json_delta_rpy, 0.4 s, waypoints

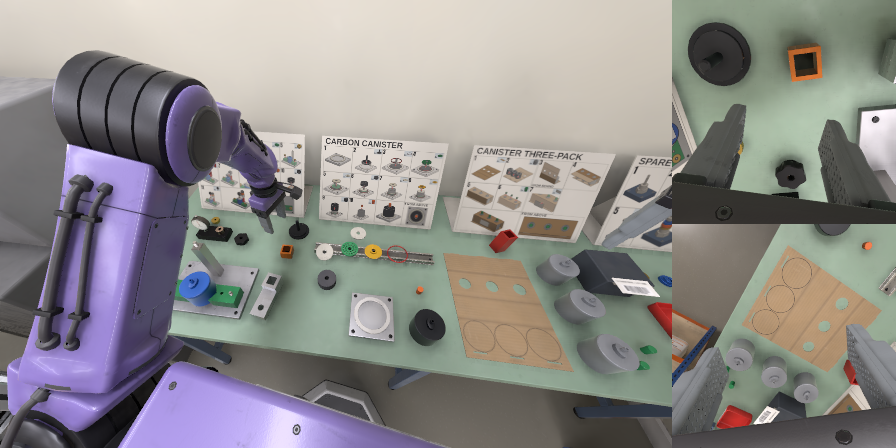R 351 -330 417, 0 0 -100, 64 77 0, 94. L 520 311 134, -1 0 -100, -99 16 1, 59. Base. Camera 125 19 648, 63 16 -76, 24 -97 0

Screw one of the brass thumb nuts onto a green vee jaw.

{"right": {"position": {"x": 0.6, "y": 0.3, "z": -0.1}, "rotation": {"roll": 0.0, "pitch": 0.1, "yaw": 0.0}}, "left": {"position": {"x": 63.0, "y": 84.3, "z": -37.6}, "rotation": {"roll": 0.1, "pitch": -0.5, "yaw": -1.0}}}
